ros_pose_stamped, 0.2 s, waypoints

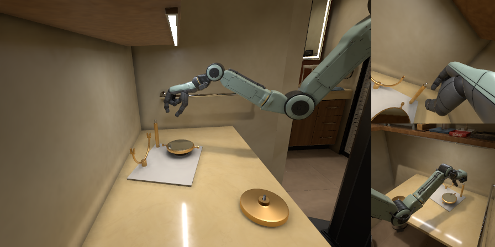R 742 -323 199, 31 -15 -94, 81 -48 34, 16, tips 19 32 148, 20 81 150, 8 52 90, -13 48 79. Base. Camera 830 502 426, -16 -93 -33, -98 19 -4
pose: {position: {x: 0.7423, y: -0.3229, z: 0.1990}, orientation: {x: 0.854, y: 0.491, z: 0.097, w: 0.143}}
gripper: {position: 0.0159}
thumb: {thumb_x: 0.0195, thumb_y: 0.0316, thumb_z: 0.1483}
index: {index_x: 0.0205, index_y: 0.0810, index_z: 0.1500}
middle: {middle_x: 0.0083, middle_y: 0.0522, middle_z: 0.0899}
ring: {ring_x: -0.0134, ring_y: 0.0479, ring_z: 0.0793}
base: {forward: 0.0000, left: 0.0000, turn_left: 0.000}

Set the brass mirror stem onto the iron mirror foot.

pose: {position: {x: 0.7551, y: -0.3468, z: 0.2060}, orientation: {x: 0.843, y: 0.507, z: 0.095, w: 0.154}}
thumb: {thumb_x: 0.0196, thumb_y: 0.0314, thumb_z: 0.1483}
index: {index_x: 0.0203, index_y: 0.0813, index_z: 0.1500}
middle: {middle_x: 0.0083, middle_y: 0.0521, middle_z: 0.0899}
ring: {ring_x: -0.0135, ring_y: 0.0479, ring_z: 0.0794}
